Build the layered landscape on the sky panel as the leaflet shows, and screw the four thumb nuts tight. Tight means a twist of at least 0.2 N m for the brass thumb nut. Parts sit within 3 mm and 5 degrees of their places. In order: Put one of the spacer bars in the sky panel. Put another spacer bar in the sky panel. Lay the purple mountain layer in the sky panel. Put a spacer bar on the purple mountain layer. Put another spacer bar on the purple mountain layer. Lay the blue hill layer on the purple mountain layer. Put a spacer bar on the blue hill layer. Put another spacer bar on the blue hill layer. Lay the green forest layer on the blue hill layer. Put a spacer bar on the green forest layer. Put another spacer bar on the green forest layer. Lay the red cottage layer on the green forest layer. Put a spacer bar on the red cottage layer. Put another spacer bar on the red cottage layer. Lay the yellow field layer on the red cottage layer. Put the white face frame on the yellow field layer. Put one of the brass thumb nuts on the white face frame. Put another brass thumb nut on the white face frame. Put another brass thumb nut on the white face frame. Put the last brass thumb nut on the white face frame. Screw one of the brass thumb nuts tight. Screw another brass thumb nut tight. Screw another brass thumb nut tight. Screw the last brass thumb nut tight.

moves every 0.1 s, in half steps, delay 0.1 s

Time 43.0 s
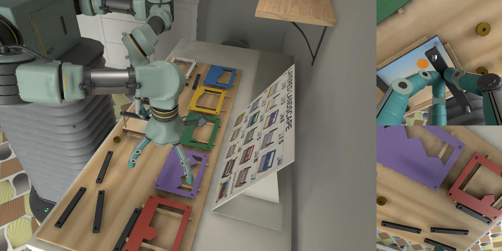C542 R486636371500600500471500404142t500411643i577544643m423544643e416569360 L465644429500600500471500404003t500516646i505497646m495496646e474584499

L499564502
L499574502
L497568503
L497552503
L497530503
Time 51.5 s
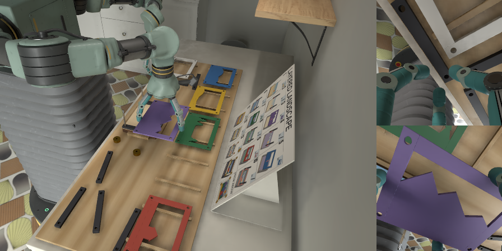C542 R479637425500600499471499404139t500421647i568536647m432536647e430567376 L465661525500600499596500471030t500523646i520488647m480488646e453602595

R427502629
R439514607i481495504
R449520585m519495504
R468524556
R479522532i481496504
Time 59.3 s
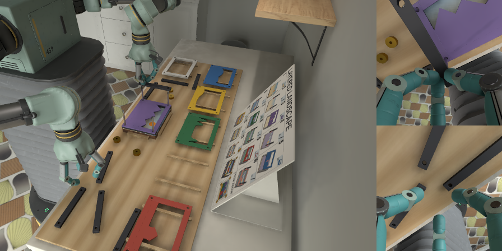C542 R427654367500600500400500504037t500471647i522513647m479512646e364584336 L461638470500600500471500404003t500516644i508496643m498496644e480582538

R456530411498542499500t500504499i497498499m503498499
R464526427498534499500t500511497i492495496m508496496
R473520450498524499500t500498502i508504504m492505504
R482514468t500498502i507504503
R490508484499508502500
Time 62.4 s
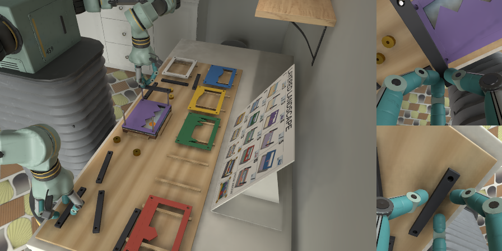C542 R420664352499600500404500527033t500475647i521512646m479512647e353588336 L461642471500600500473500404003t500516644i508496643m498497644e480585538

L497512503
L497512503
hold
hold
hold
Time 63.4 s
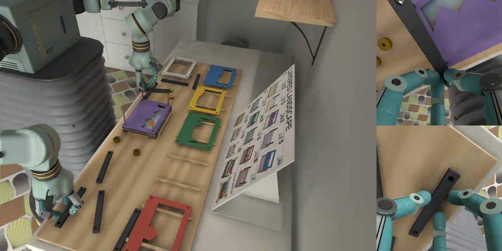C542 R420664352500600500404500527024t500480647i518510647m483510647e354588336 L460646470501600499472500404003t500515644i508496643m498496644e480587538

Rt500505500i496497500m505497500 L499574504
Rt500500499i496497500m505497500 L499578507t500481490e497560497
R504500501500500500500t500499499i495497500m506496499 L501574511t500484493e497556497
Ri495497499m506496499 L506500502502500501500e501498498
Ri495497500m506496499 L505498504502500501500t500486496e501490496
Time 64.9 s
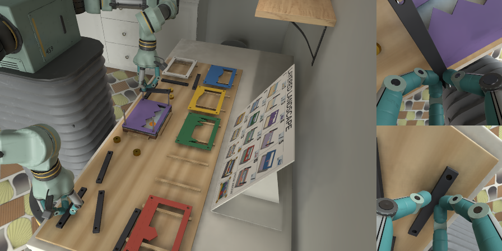C542 R420664352500600500404500527008t500479647i507505646m495505647e353588336 L461646470488598486475483405004t500514643i508496643m499493645e478594547

hold
hold
hold
L500496503494496508500
L502494504487496516500
L502494504484494520500
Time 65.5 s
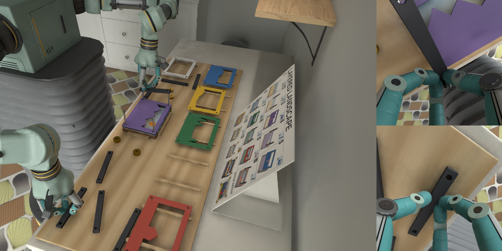C542 R420664352500600500404500527008t500480647i506505646m495505647e353588336 L461645470486598484476481405004t500515644i508496643m499494645e478596550

L502494504483494517500
hold
L500496503
L500496503497498503500
hold
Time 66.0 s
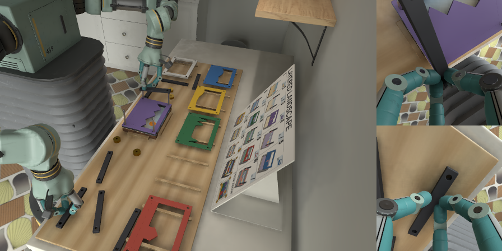C542 R420664352500600500404500527007t500480647i506505646m495505647e353588336 L461645470478594475481471406004t500515644i508498642m499495644e476599554

hold
Lm523518477
hold
L497500503498500499500
hold
L496502505497500497500
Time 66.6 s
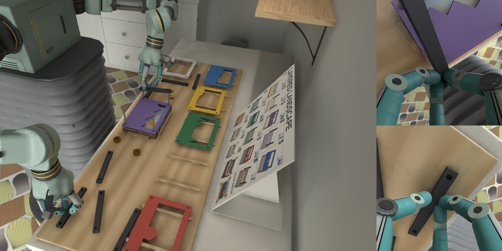C542 R420664352500600500404500527007t500480647i506505646m495505647e353588336 L461645470478594475481471406004t500516644i508498642m499495644e476600555

L496502505498500496500
R499500502 L496504505498500496500
L496504505498500496500
L496504505498500496500
Rt500505498 L496502505
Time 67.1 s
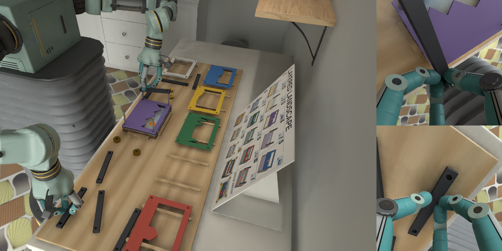C542 R420664352500600500404500527007t500481646i506505646m495505647e353588336 L461646471480594474480470407004t500516644i508498642m499495644e475600556

hold
L497498503498500499500
Rt500505498m508494495
Ri492495495m509494495
Rt500504499i491494495m510493494
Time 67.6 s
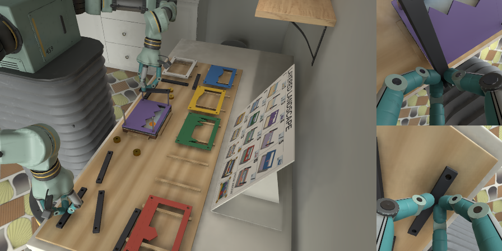C542 R420664352500600500404500527004t500484645i507504646m495504646e353588336 L461647471481594473479469407004t500516644i508498642m499495644e475601556

Rt500505498i490494494m511493493
Rt500506498i489493493m512492492
Ri488493492m513491491
Rt500507497i487492491m514491490
Rt500508496i486491490m515490489 L499498504500496500500
Rt500509496i485491490m516490489 L499498504500494500500
Rt500510496i484490489m517489488 L499498504500490500500
Rt500511495i483490488m518488487 L497498503500490500500
Ri482489487m519488486 Lt500479488i476511482
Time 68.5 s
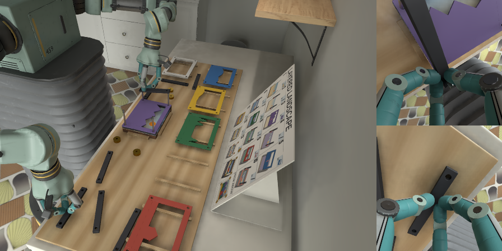C542 R420664352500600500404500527004t500484645i506504646m495504646e353588336 L461647471482594472482469407004t500516644i508498642m499495644e475601557

Rt500512494i481489486m520487485
Rt500513493i480488485m520487484 L500498503
Rt500514493i479488484m521486483 L500498503500498500500
Rt500515492i478487483m522486482
Ri477487482m523485481
Rt500516491i477486481m524485480
Rt500517491i476486480m525485479
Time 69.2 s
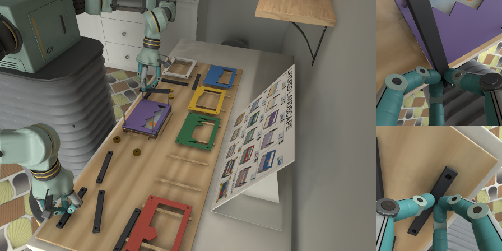C542 R420664352500600500404500527003t500484645i506504646m496504646e353588336 L461647471483594472484469406004t500516644i509498642m500495644e475602557

Rt500518490i475485479m525484478 Lt500480488i476510482m522517477
Ri474485478m526484477 Lt500486492i484506489m514512486
Rt500519489i473484477m527483476 Lt500499499i500496500m495501498
Rt500520489i473484476m528483475 Lt500509502i512489504m480492503
Rt500521488i472483475m528482474 Lt500511502i514489504m480492503
Ri471483474m529482473 Lt500511503m484494503
Rt500522487m529482472
Lt500501500
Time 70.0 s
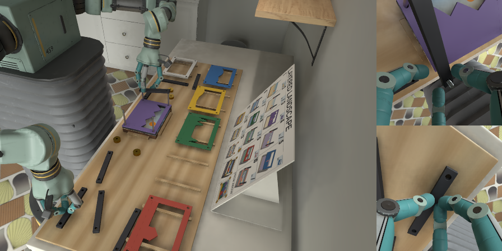C542 R420664352500600500404500527003t500484645i506504646m496504646e353588336 L461647471483594472485469406036t500528647i522487646m478487647e475601557

Lt500498500m499500500
hold
Lt500499500
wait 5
L499494502t500503500i503499500m497498500
L499490502
L501482498504500495500m498499500
L505476497509502489500
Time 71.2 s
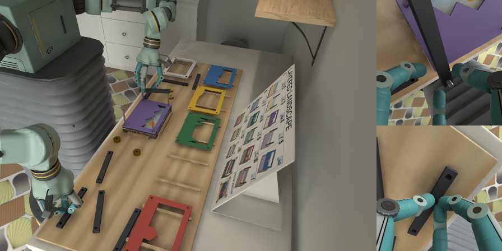C542 R420664352500600500404500527003t500484645i506504646m496504646e353588336 L461646471483594472485469406041t500529647i525486646m475486647e475601557

L509472492516504480500
L514470489523506472500
L517472485528508466500
L518474484530508465500
L520478485532510464500
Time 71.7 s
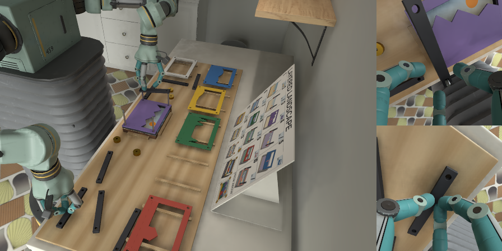C542 R420664352500600500404500527003t500484645i506504646m496504646e353588336 L464642469496599484478483404042t500529647i525486646m475486647e479589546

L520482485530510465500
L520484485530510465500
L518488484532508467500
L517492485528506471500
L513498490522506476500
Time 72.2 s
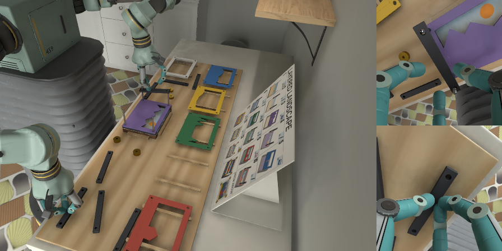C542 R420664352500600500404500527003t500484645i506504646m496504646e353588336 L468639467518598504471509405042t500529647i525486646m475486647e479576529

L508500496514504486500
L504500498508502491500
L502498501
hold
L499498502
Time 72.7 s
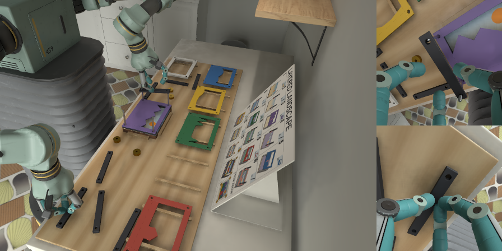C542 R420664352500600500404500527003t500484645i506504646m496504646e353588336 L470639466527596512471520406042t500529647i525486646m475486647e478572524

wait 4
L497500500
hold
hold
hold
Re506510499 L500506503
L502512504
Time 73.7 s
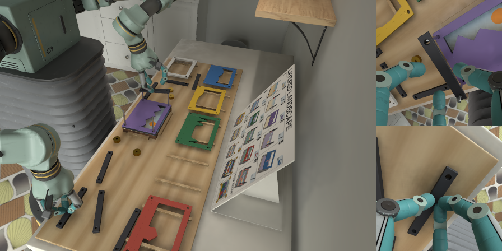C542 R420664352500600500404500527003t500484645i506504646m496504646e353588336 L470640465527596512471520406042t500529647i525486646m475486647e478573524

L505518504
L505516504
L505514504
L502512504
hold
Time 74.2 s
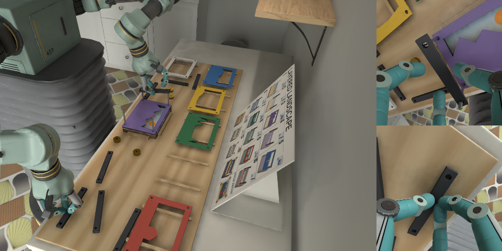C542 R420664352500600500404500527003t500484645i506504646m496504646e353589336 L471643466527596512471520406042t500529647i525486646m475486647e479575524

hold
hold
hold
Lt500495500i497501500m504502500
Lt500494500i496502500m505503500
Lt500494500
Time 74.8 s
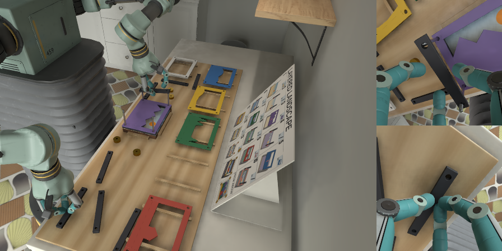C542 R420664352500600500404500527003t500484645i506504646m496504646e353589336 L471644466527596512471520406036t500525647i523487646m478487647e479576524

Lt500494500i496502501m505503500
Lt500494500i496502501m505503500
Lt500500499i496502500m505503500
L500498503i494503500m505503500
Li495503500m505503500
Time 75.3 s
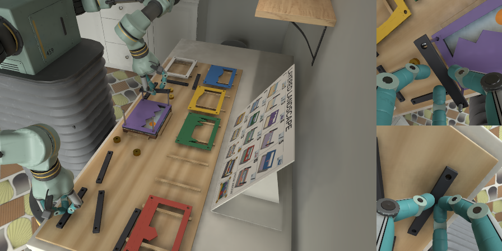C542 R420664352500600500404500527003t500484645i506504646m496504646e353589336 L471644466527596512471520406025t500523647i518490647m485491647e479576524

Li495503500m505503500
Li494503499m505503499
Li494503499m505503499
Li495503499m505503499
Li500501500m505503500
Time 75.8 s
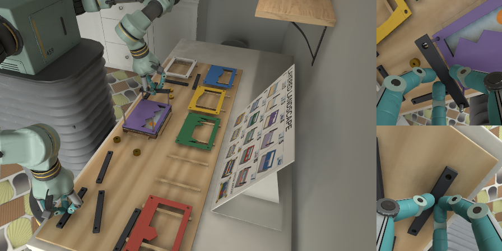C542 R420664352500600500404500527003t500484645i506504646m496504646e353589336 L471644466527596512471520406015t500523647i510493647m491494647e479576524

Lm505504500
Li500501500m503503499
Lt500493497i491506495m507506494
Lt500487495i484510490m514510489
Lt500483493i481512487m517513486
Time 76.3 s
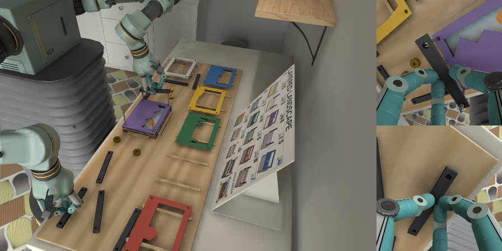C542 R420664352500600500404500527003t500484645i506504646m496504646e353589336 L471644466527596512471520406008t500522646i507495645m495495646e479576524

Lm517512486
Li483511488
Lm517512487
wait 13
L500500503500498500500
L499500504500496500500
L499500504500494500500
L501500506500494500500
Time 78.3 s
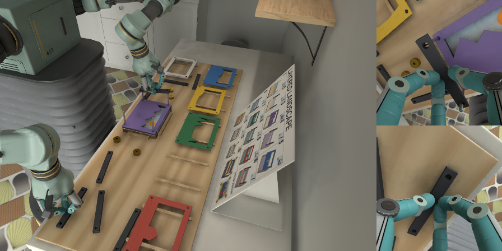C542 R420664352500600500404500527003t500484645i506504646m496504646e353589336 L471643466527596512472520406007t500522646i506496645m496496645e479576524

L501500506499492502500
hold
L501500506500494500500
hold
hold
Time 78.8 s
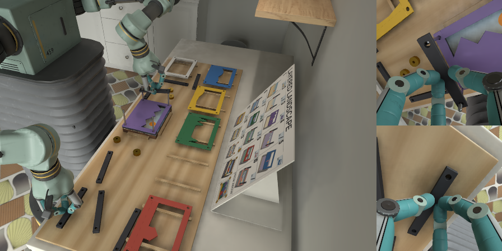C542 R420664352500600500404500527003t500484645i506504646m496504646e353589336 L471643466526596513475519405007t500522646i507496645m496496645e479576524

hold
L501500506500500500500
L500500503500504500500
L499500502500508500500
L500500500500512500500
L498500499500514500500
